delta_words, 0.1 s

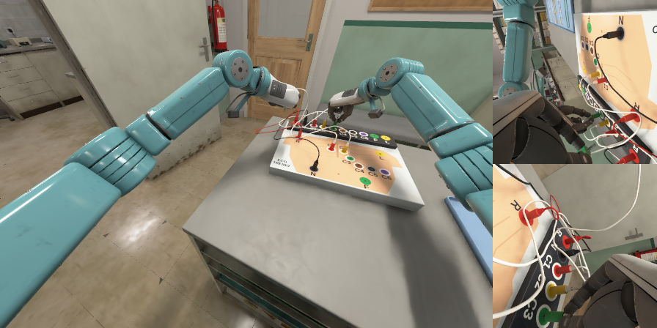R 339 296 564, 28 90 32, -75 -1 66, 0, tips 15 38 124, 17 55 125, 7 44 68. L 121 212 493, 29 56 78, -94 0 35, 0, tips 15 -37 124, 16 -58 126, 7 -45 63. Base. Head 0 43. Camera 389, 0 68 73, 100 0 0

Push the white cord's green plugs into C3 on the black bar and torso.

R right 1 down 12 near 1 tipaway 0t501510497i501491497m500500497 L down 1 away 1 open 1t500490497i502512496m500500500 B500500500 E501500
